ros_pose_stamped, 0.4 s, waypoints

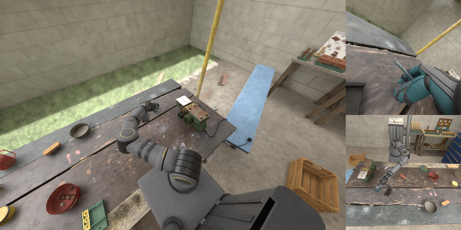R 587 -171 825, 5 -10 -99, 44 -89 11, 20, tips 13 23 104, 20 56 105, 6 56 105. Base. Head -38 52. Camera -1 112 1559, 49 -39 -78, -62 -78 0
pose: {position: {x: 0.5866, y: -0.1712, z: 0.8250}, orientation: {x: 0.972, y: 0.226, z: 0.014, w: 0.055}}
gripper: {position: 0.0199}
thumb: {thumb_x: 0.0126, thumb_y: 0.0231, thumb_z: 0.1044}
index: {index_x: 0.0199, index_y: 0.0557, index_z: 0.1053}
middle: {middle_x: 0.0056, middle_y: 0.0555, middle_z: 0.1052}
base: {forward: 0.0000, left: 0.0000, turn_left: 0.000}
head: {pan: -0.669, tilt: 0.899}

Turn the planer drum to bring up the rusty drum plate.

pose: {position: {x: 0.5869, y: -0.1722, z: 0.8911}, orientation: {x: 0.974, y: 0.227, z: -0.001, w: -0.001}}
gripper: {position: 0.0203}
thumb: {thumb_x: 0.0126, thumb_y: 0.0228, thumb_z: 0.1048}
index: {index_x: 0.0200, index_y: 0.0564, index_z: 0.1045}
middle: {middle_x: 0.0057, middle_y: 0.0555, middle_z: 0.1052}
base: {forward: 0.0002, left: 0.0000, turn_left: 0.000}
head: {pan: -0.667, tilt: 0.899}
